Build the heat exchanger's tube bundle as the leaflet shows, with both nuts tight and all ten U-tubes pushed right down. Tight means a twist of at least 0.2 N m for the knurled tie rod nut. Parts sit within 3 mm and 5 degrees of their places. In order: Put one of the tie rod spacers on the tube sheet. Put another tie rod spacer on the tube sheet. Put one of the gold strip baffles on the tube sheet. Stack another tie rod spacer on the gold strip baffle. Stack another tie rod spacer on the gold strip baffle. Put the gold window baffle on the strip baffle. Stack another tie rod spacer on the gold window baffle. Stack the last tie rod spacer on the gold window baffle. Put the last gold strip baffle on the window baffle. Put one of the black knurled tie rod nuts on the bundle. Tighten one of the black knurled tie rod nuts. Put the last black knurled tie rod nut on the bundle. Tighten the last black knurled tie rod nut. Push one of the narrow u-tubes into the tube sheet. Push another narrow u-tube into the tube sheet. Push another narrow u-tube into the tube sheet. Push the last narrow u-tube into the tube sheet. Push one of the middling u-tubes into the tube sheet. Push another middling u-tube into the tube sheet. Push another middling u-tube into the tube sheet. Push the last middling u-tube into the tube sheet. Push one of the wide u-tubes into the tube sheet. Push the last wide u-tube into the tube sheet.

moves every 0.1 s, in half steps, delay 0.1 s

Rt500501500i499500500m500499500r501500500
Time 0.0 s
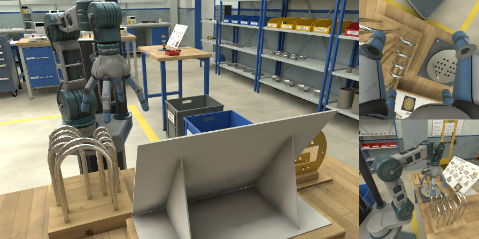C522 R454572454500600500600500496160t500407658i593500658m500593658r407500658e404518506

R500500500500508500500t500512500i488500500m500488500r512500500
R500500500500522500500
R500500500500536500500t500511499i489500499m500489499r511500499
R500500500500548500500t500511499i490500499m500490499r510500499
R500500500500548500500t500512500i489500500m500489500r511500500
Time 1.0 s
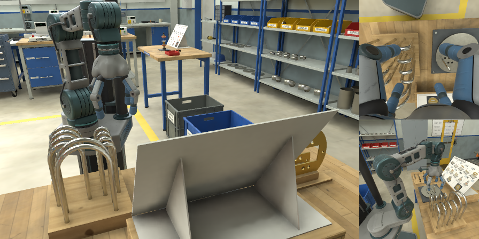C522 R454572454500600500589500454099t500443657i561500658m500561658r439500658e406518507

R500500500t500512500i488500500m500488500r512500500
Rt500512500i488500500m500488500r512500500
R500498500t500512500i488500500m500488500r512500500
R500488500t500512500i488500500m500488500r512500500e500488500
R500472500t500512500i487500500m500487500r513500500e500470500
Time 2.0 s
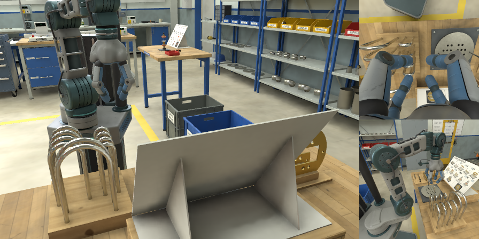C522 R454560454500600500589500454040t500471657i530500657m500530657r470500657e406506507

Rt500499500i499500500m500499500r501500500
Rt500498501
hold
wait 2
B500500498
B500500491
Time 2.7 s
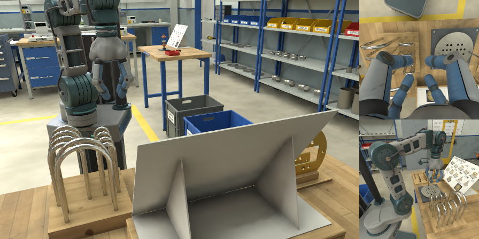C522 R454560454500600500589500454040t500470658i529500657m500529657r471500657e406506507

B500500482
B500500472
B500500464
B500500456
R497498500 B500500450
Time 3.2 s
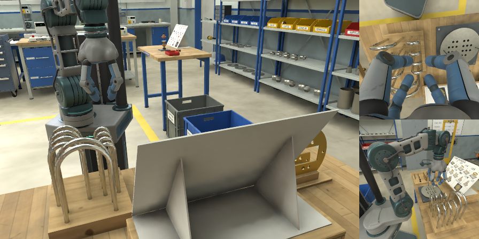C522 R445560450500600500585500448040t500470658i529500657m500529657r471500657e402506506

B500500444
B500500438
B500500432
B500500428
B500500425
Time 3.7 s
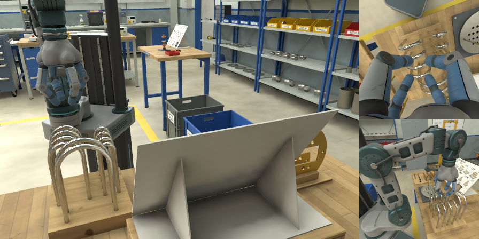C522 R420560441500600500571500430040t500470658i529500657m500529657r471500657e391506506

B500500422
B500500420
B500500420
R499500501 B500500421
B500500422
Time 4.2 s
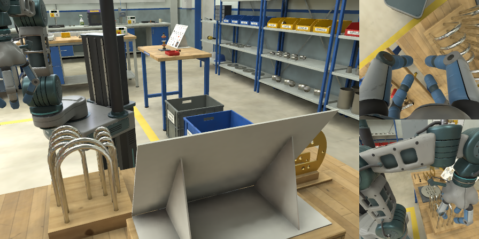C522 R381560438500600500544500410040t500470658i529500657m500529657r471500657e373506510

B500500424
B500500428
B500500432
B500500438
B500500444
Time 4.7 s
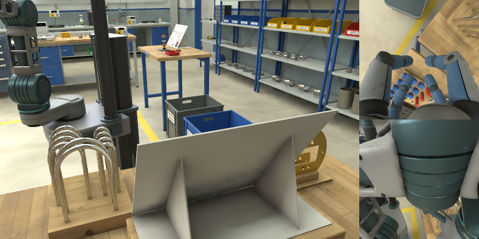C522 R349560446500600500517500402040t500470658i529500657m500529657r471500657e362506517

R501500499 B500500451
B500500458
B500500466
B500500474
B500500483
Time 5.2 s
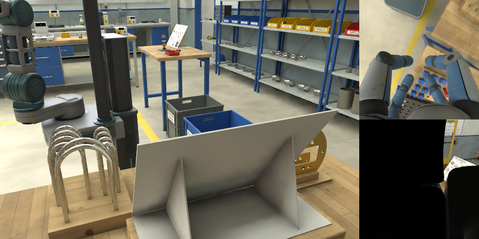C522 R332560455500600500501500400040t500470658i529500657m500529657r471500657e357506522

R501500499 B500500492
B498500498
B493500500
R501500501 B485500501
B477500501
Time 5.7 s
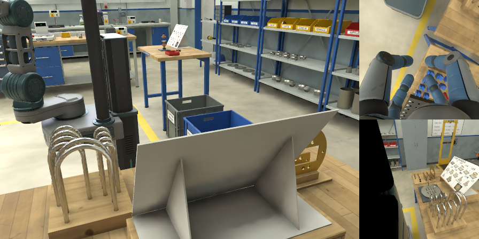C522 R331560457500600500498500400040t500470658i529500657m500529657r471500657e359506524

B471500500
B464500500
B458500500
B452500500
B447500500
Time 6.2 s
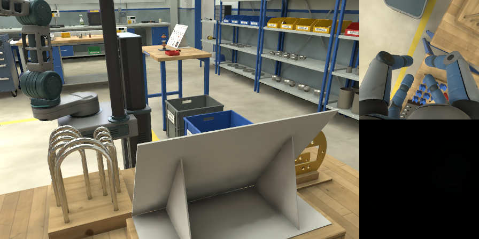C522 R350560465500600500498500400040t500470658i529500657m500529657r471500657e379506532

B442500500
B438500500
B435500500
B433500500
B432500500
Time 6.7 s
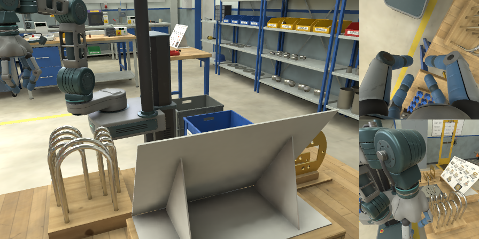C522 R381560479500600500498500400040t500470658i529500657m500529657r471500657e411506547

B431500500
B430500500
B431500500
B433500500
B435500500
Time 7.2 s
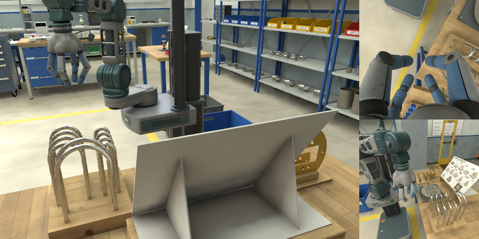C522 R413560493500600500498500400040t500470658i529500657m500529657r471500657e439506560

B438500500
B442500500
B447500500
B452500500
B458500500
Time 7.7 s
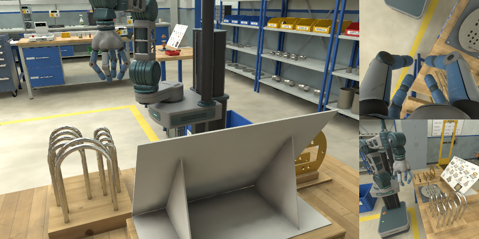C522 R446560508500600500498500400040t500470658i529500657m500529657r471500657e475506576

B464500500
B470500500
B477500500
B485500500
B492500500
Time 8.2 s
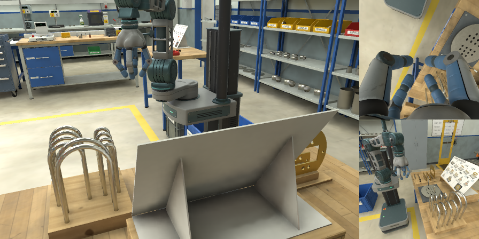C522 R462560515500600500498500400040t500470658i529500657m500529657r471500657e488506582

B498500502
B501500510
B501500523
R503500500 B500500535
R504500499 B500500545
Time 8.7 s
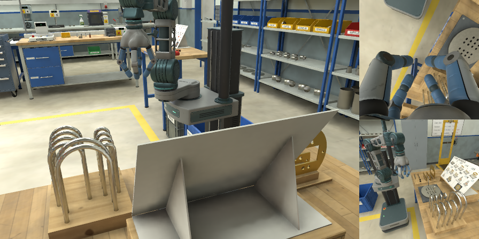C522 R467560513500600500503500400040t500470658i529500657m500529657r471500657e491506580

B500500553
B500500561
B500500567
R503500500 B500500572
B500500575
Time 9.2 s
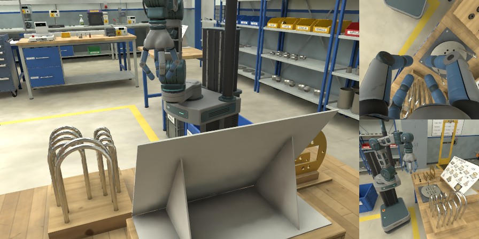C522 R492560502500600500526500403040t500470658i529500657m500529657r471500657e500506572

B500500576
B500500576
B500500573
B500500569
B500500562
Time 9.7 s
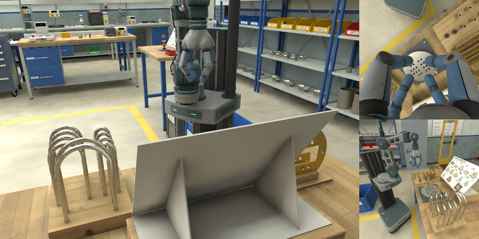C522 R526560497500600500552500415040t500470658i529500657m500529657r471500657e513506567

B500500555
B500500546
R497498500 B500500536
B500500525
R497500500 B500500513
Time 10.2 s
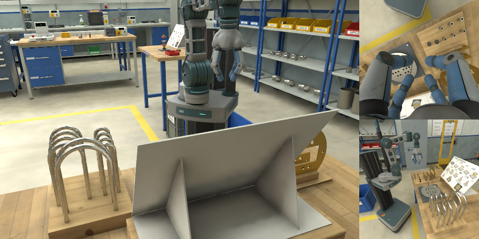C522 R547560499500600500567500426040t500470658i529500657m500529657r471500657e521506565

R497500500
hold
hold
hold
hold
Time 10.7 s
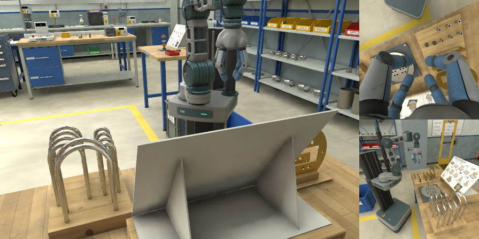C522 R548560499500600500568500427040t500470658i529500657m500529657r471500657e521506565

R500502497
R502504493500504500500
R505508487500508500500e494498484
R508514479500510500500e488498475
R511520474500512500500e489498467
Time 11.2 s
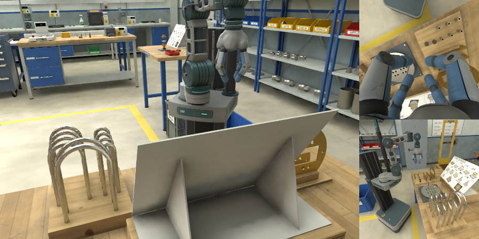C522 R549562496500600500564500424040t500470658i529500657m500529657r471500657e520505562

R517524471500516500500e490500463
R522530471499520501500e489502458
R525538471499522501500e490504457
R531544474497524500500e492506459
R536550480499526499500e493510460
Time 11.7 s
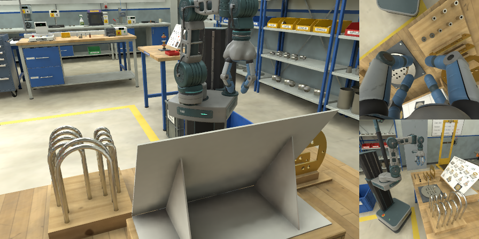C522 R554570490498600500551501414040t500470658i529500657m500529657r471500657e519506553

R539556489499528499500e496514463
R541562497499528499500e500518470
R544564506497528497500e502522476
R545566516499526496500e505526482
R544568524500526497500e510526491
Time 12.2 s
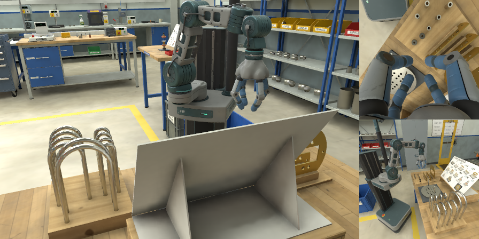C522 R567588489498600499525500403040t500470658i529500657m500529657r471500657e520511543

R541566530500524497500e510530496
R540562534500522497500e510528502
R533556535500520497500e510526505
R528548534500516497500e508522506
R521540529500512497500e507518510
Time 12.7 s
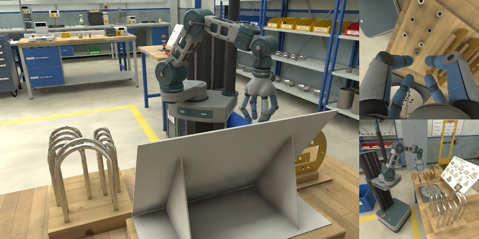C522 R576604498499600500506500400040t500470658i529500657m500529657r471500657e524519543

R516528523500510497500e504514507
R509518516501506499500e501508504
Re503508500
hold
hold
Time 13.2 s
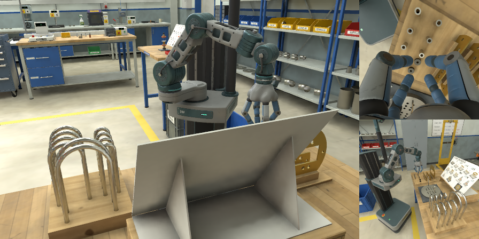C522 R579608501500600500501500400040t500470658i529500657m500529657r471500657e525521544

R500502500
hold
R500506500
R503524497
R504544496
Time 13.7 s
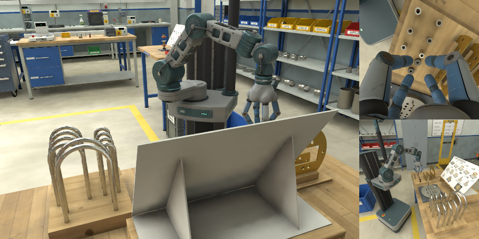C522 R579610501500600500501500400040t500470658i529500657m500529657r471500657e525522543

R506558495
R506564495
R506564495
R503556497
R501544499
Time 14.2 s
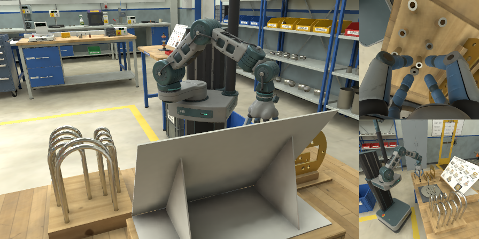C522 R580626500500600500501500400040t500470658i529500657m500529657r471500657e530528539

R500534500499500499500
R500518500
hold
hold
hold
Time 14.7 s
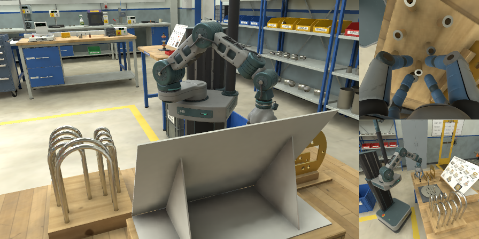C522 R580631500500600500501500400040t500470658i529500657m500529657r471500657e531529539

Rt500503500i498500500m500498500r502500500
Rt500513500i488500500m500488500r512500500
hold
Rt500504500i494500500m500494500r506500500
Rt500508496i488500495m500488495r512500495
Rt500502499i498500499m500498499r502500499
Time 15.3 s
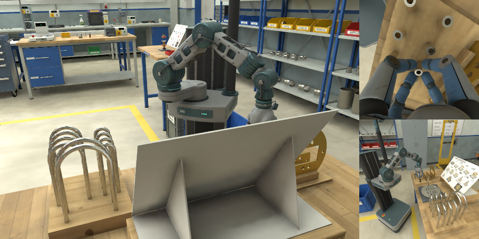C522 R580631500500600500501500400019t500481658i519500657m500519657r481500657e531529539

Rt500508497i490500495m500490495r510500495
Rt500513494i481500490m500482490r519500490
Rt500517490i476500485m500476485r524500485
Rt500515492i478500487m500478487r522500487
Rt500513493i480500488m500480488r520500488
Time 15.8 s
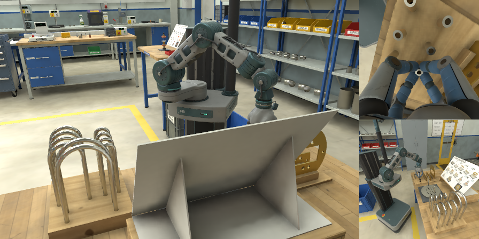C522 R580631500500600500501500400009t500486656i514500655m500514655r486500655e531529539

Ri481500488r519500488
Rt500512493i481500489m500481489r519500489
Ri482500489m500482489r518500489
R500492500m500482490
R500470500
R496442498500506500500m500482489
R480418494500522500500
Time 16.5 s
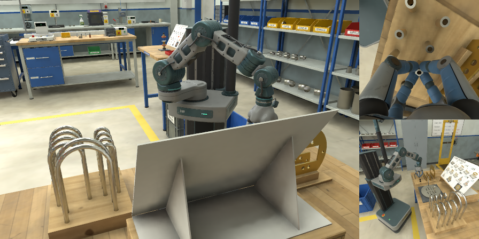C522 R580626500500600500501500400009t500486656i514500655m500514655r486500655e531528539

R461406484500542500500
R443404476500562500500
R430408472501576501500
R426410470501582501500e450478513
R426414464501584501500e453486508
